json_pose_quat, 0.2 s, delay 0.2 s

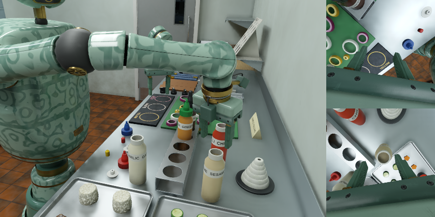R 657 -134 1075, 8 17 -98, 87 -49 -1, 62. L 408 197 1064, 0 -1 -100, -85 -52 1, 60. Base. Camera 659 -699 1387, -23 89 -39, 97 26 2
{"right": {"position": [0.657, -0.134, 1.075], "rotation": [0.052, -0.860, -0.501, -0.076], "gripper": 0.062}, "left": {"position": [0.408, 0.197, 1.064], "rotation": [0.004, 0.872, -0.489, 0.001], "gripper": 0.060}, "base": [0.000, 0.000, 0.000]}

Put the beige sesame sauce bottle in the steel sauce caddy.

{"right": {"position": [0.659, -0.136, 1.063]}}
